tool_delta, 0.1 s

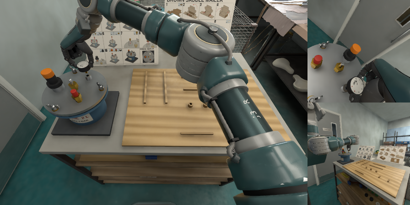R -260 324 432, -1 100 1, -100 -1 -7, 24, tips 16 20 124, 16 73 125, 6 46 63, -10 43 56, -22 42 50. Base. Head 0 52. Camera 540, 0 79 62, 100 0 0

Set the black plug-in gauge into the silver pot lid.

R505498502501501498485t501517496i502484497m500500500r500499500l501500500 B500500500
